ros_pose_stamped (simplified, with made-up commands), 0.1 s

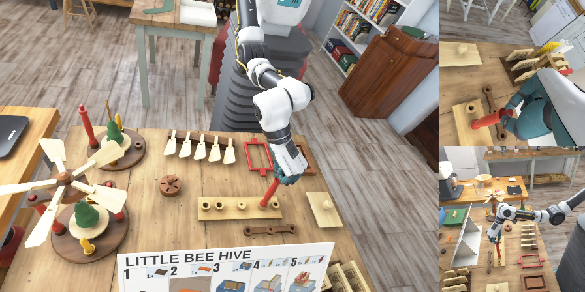R 642 -113 198, 0 0 -100, 74 67 0, 1, tips 15 33 124, 16 55 126, 7 44 71, -10 40 63, -21 39 57. Base. Camera 976 -423 714, -64 21 -74, 13 98 17
pose: {position: {x: 0.6416, y: -0.1132, z: 0.1982}, orientation: {x: -0.404, y: -0.915, z: 0.001, w: 0.002}}
gripper: {position: 0.0012}
thumb: {thumb_x: 0.0150, thumb_y: 0.0331, thumb_z: 0.1244}
index: {index_x: 0.0161, index_y: 0.0549, index_z: 0.1258}
middle: {middle_x: 0.0066, middle_y: 0.0435, middle_z: 0.0713}
ring: {ring_x: -0.0097, ring_y: 0.0402, ring_z: 0.0632}
little: {little_x: -0.0210, little_y: 0.0392, little_z: 0.0568}
base: {forward: 0.0000, left: 0.0000, turn_left: 0.000}

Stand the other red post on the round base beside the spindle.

pose: {position: {x: 0.6420, y: -0.1131, z: 0.2084}, orientation: {x: -0.404, y: -0.915, z: 0.001, w: 0.002}}
gripper: {position: 0.0000}
thumb: {thumb_x: 0.0160, thumb_y: 0.0460, thumb_z: 0.1204}
index: {index_x: 0.0180, index_y: 0.0427, index_z: 0.1217}
middle: {middle_x: 0.0066, middle_y: 0.0435, middle_z: 0.0690}
ring: {ring_x: -0.0097, ring_y: 0.0402, ring_z: 0.0602}
little: {little_x: -0.0204, little_y: 0.0402, little_z: 0.0547}
